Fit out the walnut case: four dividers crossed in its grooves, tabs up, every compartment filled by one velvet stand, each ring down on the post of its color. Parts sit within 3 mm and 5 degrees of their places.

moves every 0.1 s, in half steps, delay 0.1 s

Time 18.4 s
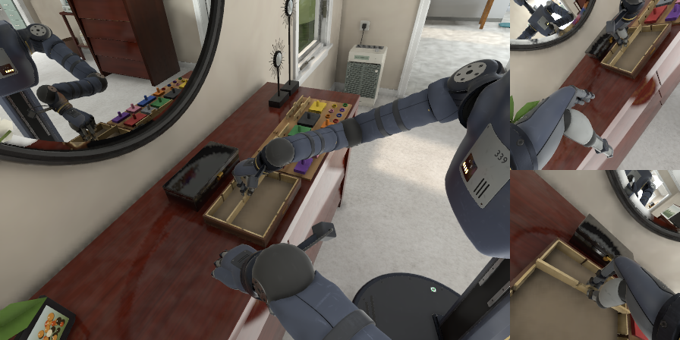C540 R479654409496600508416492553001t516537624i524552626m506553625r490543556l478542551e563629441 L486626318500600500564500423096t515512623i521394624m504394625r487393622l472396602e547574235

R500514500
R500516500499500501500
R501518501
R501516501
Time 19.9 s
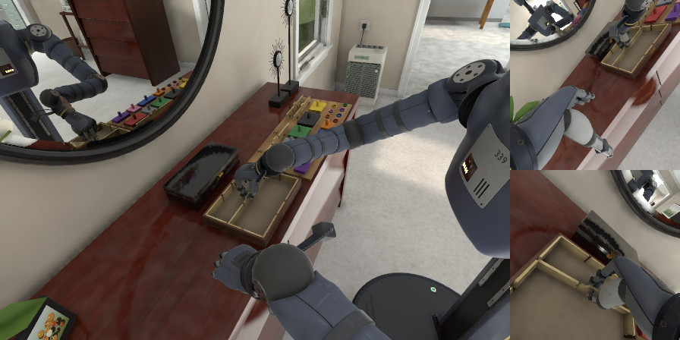C540 R479657409495600508416492553007t516533624i524554627m506557625r490543556l478542551e564629442 L486626318500600500564500423096t515512623i521394624m504394625r487393622l472396602e547574235

R508450523t499498500i500509499r500499504l501498505
R517446547i500509499r500498507l500499504
R526462577499498499500i500502499l500499503
R532484599497498497500r500501503l500500502
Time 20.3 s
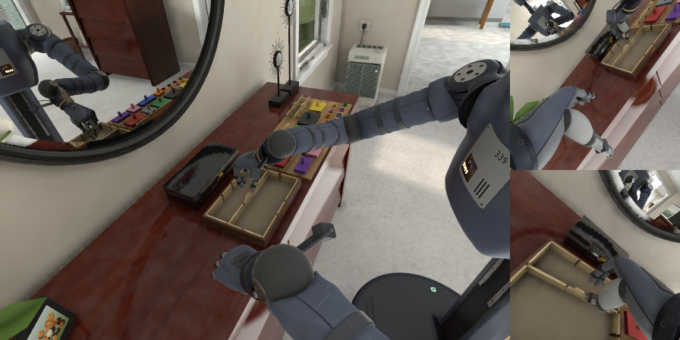C540 R481647416495600508416492553018t515530624i524565626m506562625r490541562l478540555e566626449 L486626318500600500564500423096t515512623i521394624m504394625r487393622l472396602e547574235

R538498607496498498500r500500502e561490577
R538502607496498498500r500500502l500500502
R536504609497498497500
R538504607497496497500r500499501l500500502
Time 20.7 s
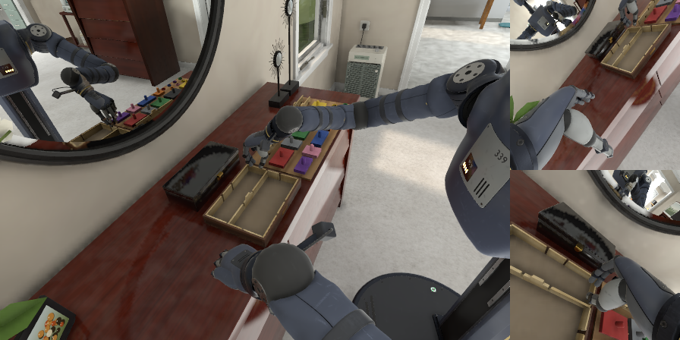C540 R489646439497600505415494552017t515531624i523563625m506563625r490541565l478540558e580624465 L486625318500600500564500423096t515512623i521394624m504394625r487393622l472396602e547574235

R538504607496496498500r500499501l501500501
R536504609496498498500l501500501
R536504609497498497500
R536504606497498497500
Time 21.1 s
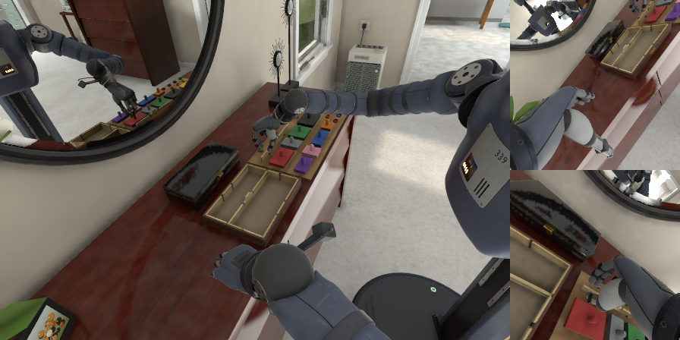C540 R497647462498600502413497550017t515531624i523563625m506563625r490540566l479540559e595620476 L486626318500600500564500423096t515512623i521394624m504394625r487393622l472396602e547574235

R534504594e555468536
R529502580499498499500
R519502559499498499500
R513502537497500500500
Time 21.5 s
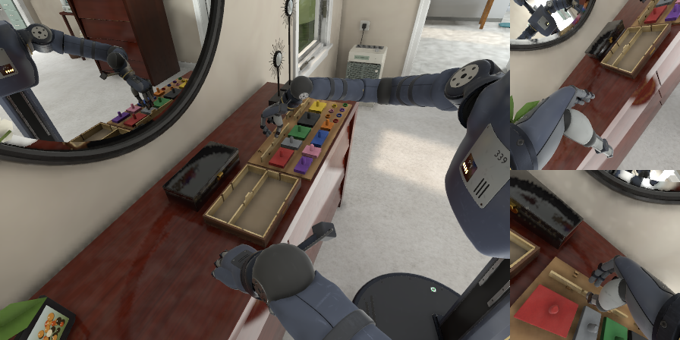C540 R504648481500600501412499548017t515531624i523563625m506563625r490540566l479540559e605614482 L486625318500600500564500423096t515512623i521394624m504394625r487393622l472396602e547574235

R508502517
hold
hold
hold
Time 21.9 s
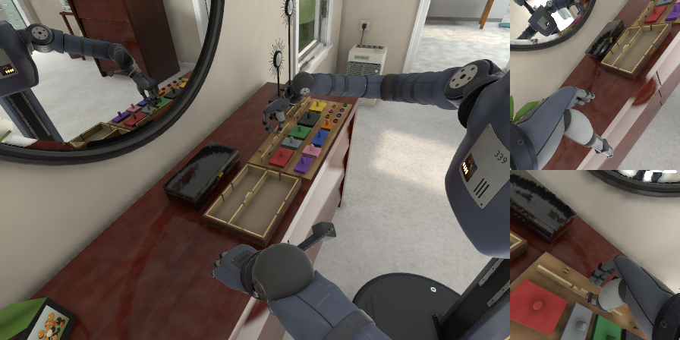C540 R505648485500600500413500549017t515531624i523563625m506563625r490540566l479540559e606613482 L486626318500600500564500423096t515512623i521394624m504394625r487393622l472396602e547574235

R499520499501500499500
R499542499503500500500
R500546500
R500536500
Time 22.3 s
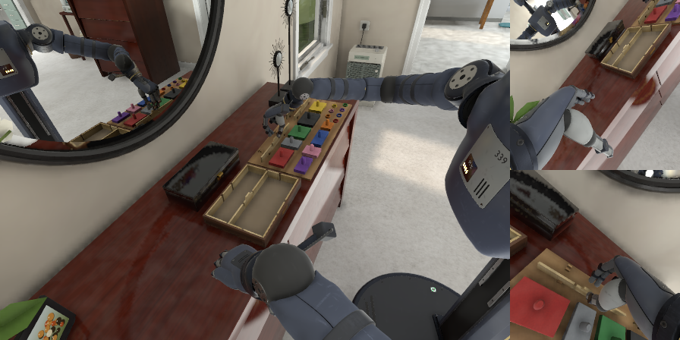C540 R505655485500600501413499549017t515531624i523563625m506563625r490540566l479540559e607615481 L486626318500600500564500423096t515512623i521394624m504394625r487393622l472396602e547574235

R500520500
R501508499
hold
Rt500504500i500496500m500496500
Rt500505500
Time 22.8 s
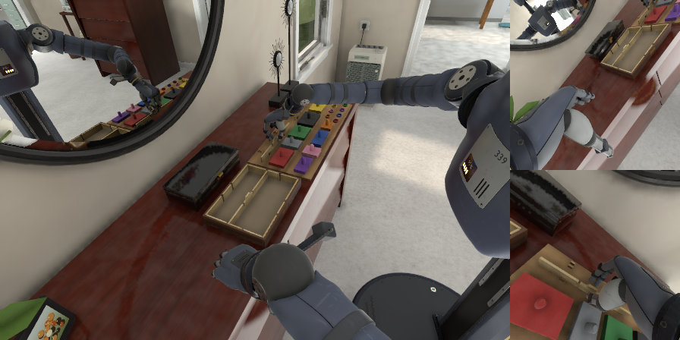C540 R505658485500600501413499549017t515531624i523563625m506562625r490540566l479540559e607616481 L486626318500600500564500423096t515512623i521394624m504394625r487393622l472396602e547574235

Rt500505500i500495500m500495500
Rt500505500i500495500m500495500
Rt500505500i500495500m500495500
Rt500505500i500495500m500495500
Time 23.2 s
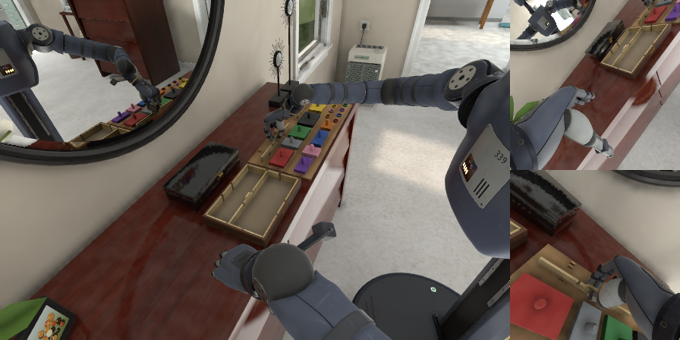C540 R505658485500600501413499549005t515537625i523556626m506556625r490540566l479540559e607616481 L486626318500600500564500423096t515512623i521394624m504394625r487393622l472396602e547574235

Rt500500499i500494500m500500499
Rt501505498i500498499m500498499r500500499
Rt501510496i499497498m500497498r500500497l500500498
Rt501511497i499498498
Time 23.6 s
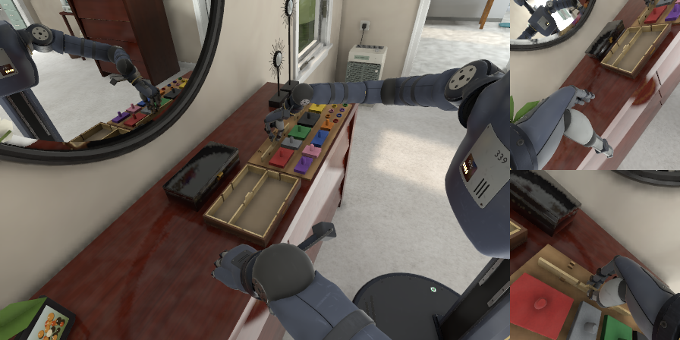C540 R505658485500600501413499549002t515537624i524554626m506555625r490540566l479540559e607616481 L486626318500600500564500423096t515512623i521394624m504394625r487393622l472396602e547574235

Ri499496498m500496498r500500497l501500497
Rr500500497
Rr500500497l501501498
Rr500500497l500500498
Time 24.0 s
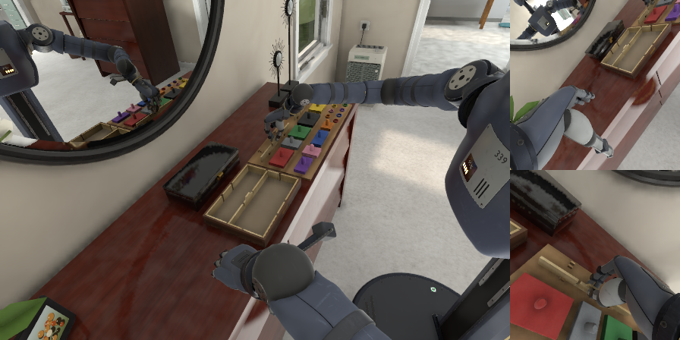C540 R505658485500600501413499549001t515539624i524555625m507555625r490540561l479540555e607616481 L486626318500600500564500423096t515512623i521394624m504394625r487393622l472396602e547574235

hold
R500498500r500501497l500500498
R500488500
R499474499
R499454493r499501498l500501498
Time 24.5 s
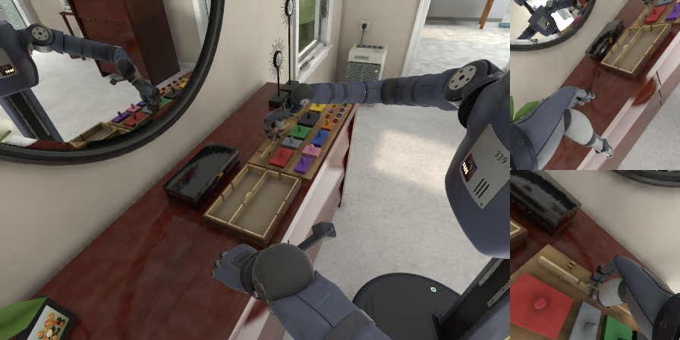C540 R505656485499600501413499549001t515539624i524555625m507555625r491541558l479540553e607616481 L486626318500600500564500423096t515512623i521394624m504394625r487393622l472396602e547574235

R498442480
R492452450
R484470419r500502499l500501499
R481488400501498499500
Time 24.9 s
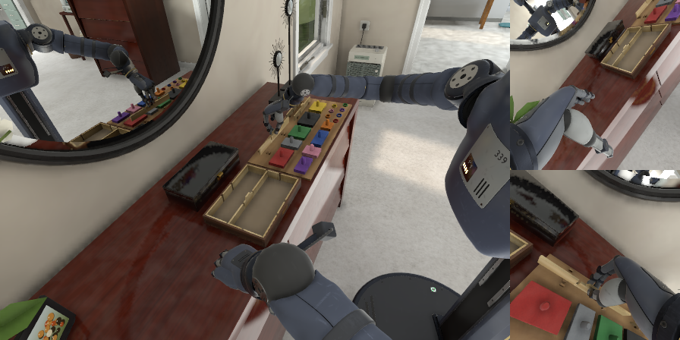C540 R504646477499600501413499549001t515539624i524555625m507555625r490541556l478541551e602615480 L486625318500600500564500423096t515512623i521394624m504394625r487393622l472396602e547574235

R479498396
R479502393e449522469
R481502392499498499500
R481504392
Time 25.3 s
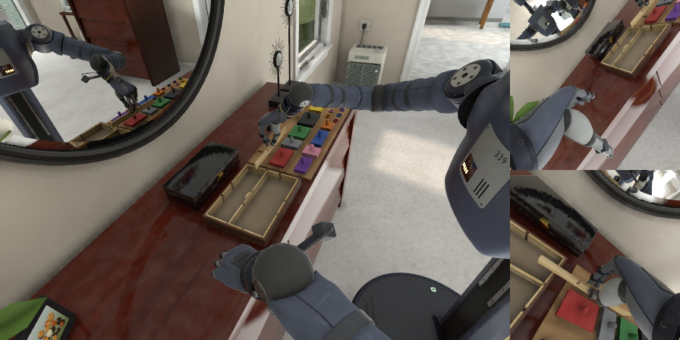C540 R499645454500600502412499548001t515539624i524555625m507555625r490543556l478542551e590621473 L486625318500600500564500423096t515512623i521394624m504394625r487393622l472396602e547574235

R479504393501498499500
R479504393501498499500
R481504392
R481502395500498500500
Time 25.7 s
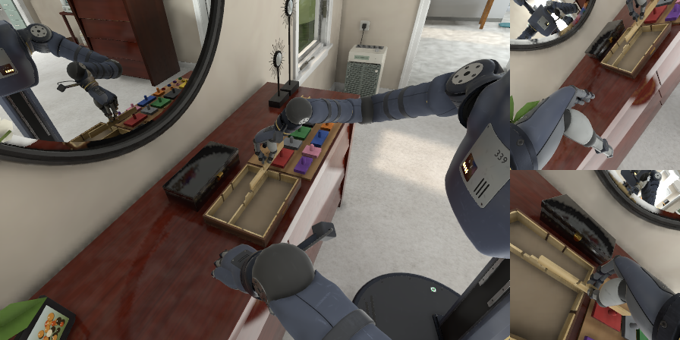C540 R495646431501600502411500546001t515539624i524555625m507555625r490543556l478542551e577626461 L486626318500600500564500423096t515512623i521394624m504394625r487393622l472396602e547574235

R481504397
R483504406500498500500e451504445
R487502422
R490500446500498500500
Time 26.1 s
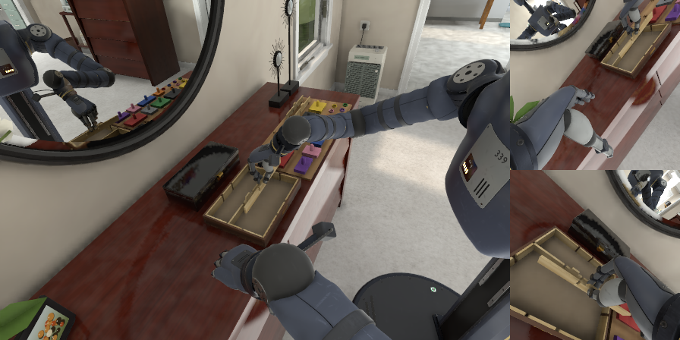C540 R491647410501600502411500545001t515539624i524555625m507555625r490543556l478542551e567627449 L486626318500600500564500423096t515512623i521394624m504394625r487393622l472396602e547574235

R494500464
R498500483
R499500496
hold
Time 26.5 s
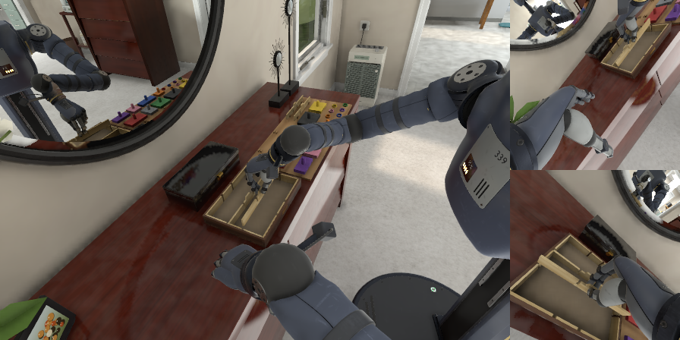C540 R490647403501600502411500545001t515539624i524555625m507555625r490543556l478542551e565628445 L486626318500600500564500423096t515512623i521394624m504394625r487393622l472396602e547574235

hold
R501502499507504502500
R503506497511508503500
R502508496508506500500
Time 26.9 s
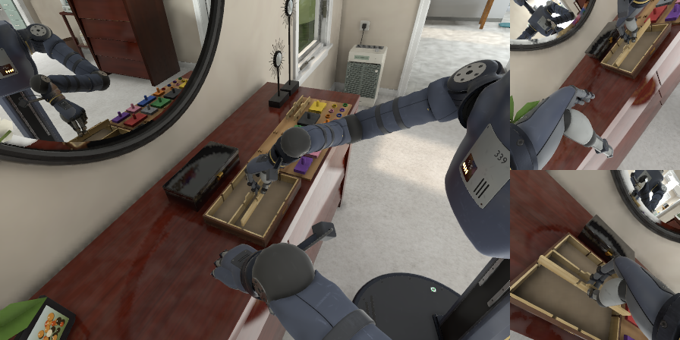C540 R490648403500600506412497547001t515539624i524555625m507555625r490543556l478542551e564628444 L486626318500600500564500423096t515512623i521394624m504394625r487393622l472396602e547574235

R500510500
R500510500503500500500
R500512500503500500500
R500510497501500499500
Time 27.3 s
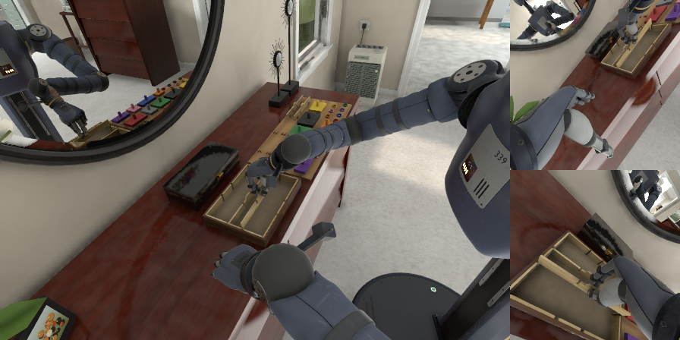C540 R490650403500600509412496548001t515539624i524555625m507555625r490543556l478542551e564628443 L486626318500600500564500423096t515512623i521394624m504394625r487393622l472396602e547574235

R499508496501500499500t502508498m499495498
R500508497500500500500
R500508500499500501500
R500508503496500501500
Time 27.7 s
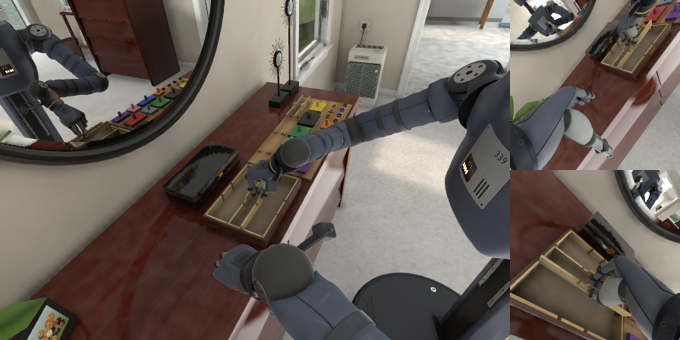C540 R490652403501600509412496548001t515538625i524554625m506554625r490543556l478542551e564629443 L486626318500600500564500423096t515512623i521394624m504394625r487393622l472396602e547574235

R503508503496500501500
hold
hold
hold
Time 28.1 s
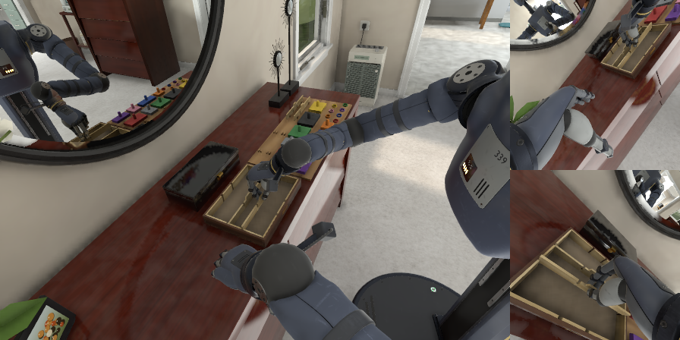C540 R490653403500600507412497548001t516538625i524554625m506554625r490543556l478542551e565630444 L486626318500600500564500423096t515512623i521394624m504394625r487393622l472396602e547574235

R499502501496500496500
R497506503493500493500
R497512503493500496500
R499518501
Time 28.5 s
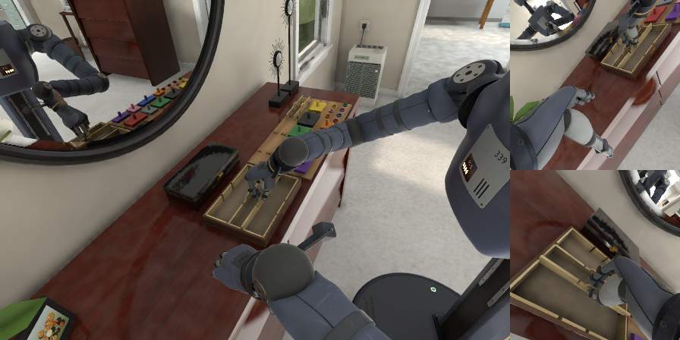C540 R490655403503600503412501548001t516538625i524554625m506554625r490543556l478542551e566630444 L486626318500600500564500423096t515512623i521394624m504394625r487393622l472396602e547574235

R501518501
R501516499
hold
hold
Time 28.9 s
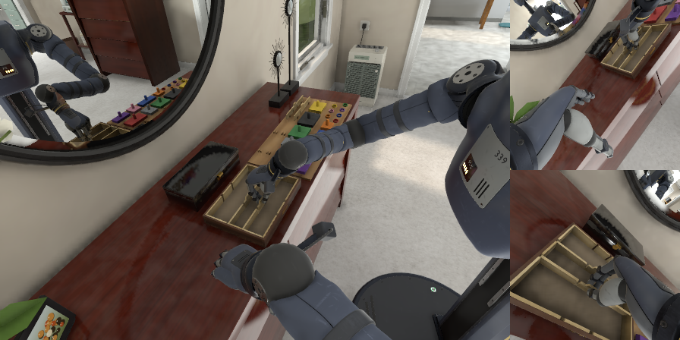C540 R490658403503600503412502548001t515538625i524554625m506554625r490543556l478542551e567631443 L486626318500600500564500423096t515512623i521394624m504394625r487393622l472396602e547574235

hold
Rt500504499i500498500m500498499
R500498500t499500500i500499500m500499500
R500496500t500499500i500501500m500502500
R500494500t500497500i500503500m500503500
R500480500t500497500i500504500m500504500
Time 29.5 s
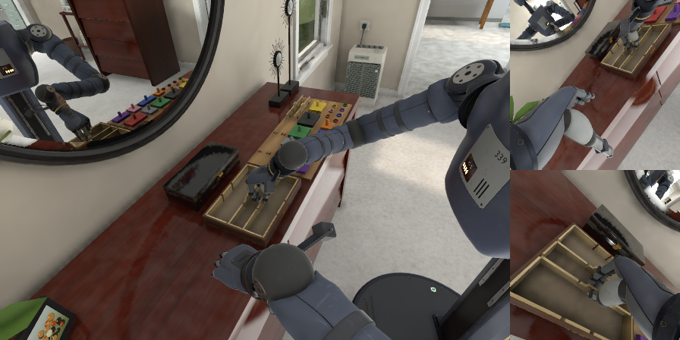C540 R490657403503600503412501548004t515537625i524555626m506556625r490543556l478542551e566631443 L486626318500600500564500423096t515512623i521394624m504394625r487393622l472396602e547574235

R501464504t500494500i500507500m500506500r500499502l500499501
R508452526m500505500r500498506l501497503
R514450550r500499504l500499504e509476541
R522464579r500497504l500499503e529478560
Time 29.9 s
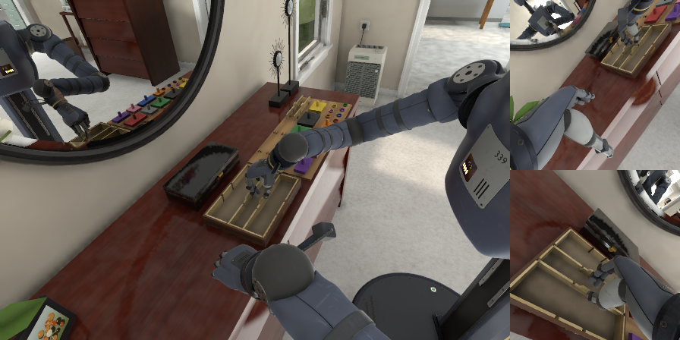C540 R491649407503600503412501548016t515531625i524562626m507562625r490541559l478540553e566628448 L486626318500600500564500423096t515512623i521394624m504394625r487393622l472396602e547574235

R528482600r500498504l501499505
R532496610
R532500610499500501500l501500504
R532502610r500501502
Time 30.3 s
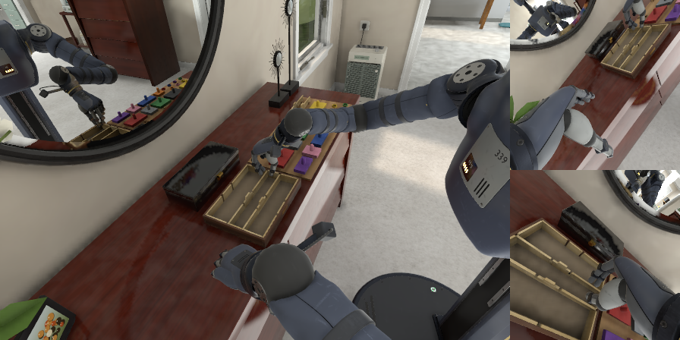C540 R497646428503600503412501548017t515530625i524563626m507563625r490539564l479539558e579625463 L486626318500600500564500423096t515512623i521394624m504394625r487393622l472396602e547574235

R532502610l500500501
R530502609e573472560
R530502609r500500501
R532502610499500501500
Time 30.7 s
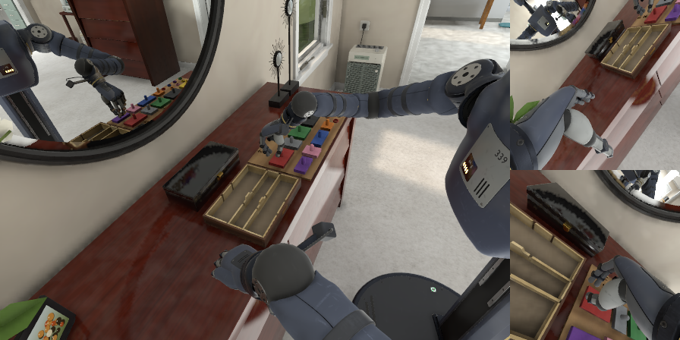C540 R503646452502600502412501548017t515530625i524563626m507563625r490540565l479539560e595620476 L486626318500600500564500423096t515512623i521394624m504394625r487393622l472396602e547574235

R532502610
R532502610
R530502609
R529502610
